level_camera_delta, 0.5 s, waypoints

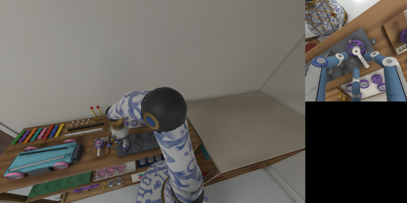R -181 605 317, 0 100 -1, -66 1 75, 42, tips 0 -30 147, 25 15 147, -25 15 147. Base. Camera 1485, 0 66 75, 100 0 0

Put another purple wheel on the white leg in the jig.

R519515660500450501535t500483500i515509500m485509500 B500500500
